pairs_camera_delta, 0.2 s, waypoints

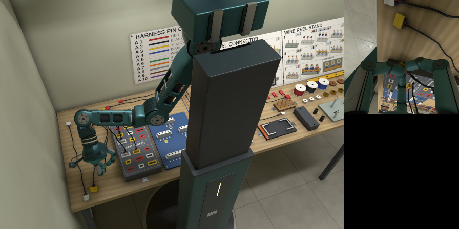R -270 214 1219, 20 65 73, -8 -74 67, 8, tips 0 -4 129, 14 8 137, -14 8 136. Base. Camera 1924, 2 -67 -75

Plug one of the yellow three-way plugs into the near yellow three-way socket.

position x=+9 y=-5 z=-6 rotation rx=+10.5 ry=-8.1 rz=+0.8 grip=-8 thumb thumb_x=+0 thumb_y=+0 thumb_z=+0 index index_x=-17 index_y=-10 index_z=-14 middle middle_x=+17 middle_y=-10 middle_z=-14 | base forward=+0 left=+0 turn_left=+0.0
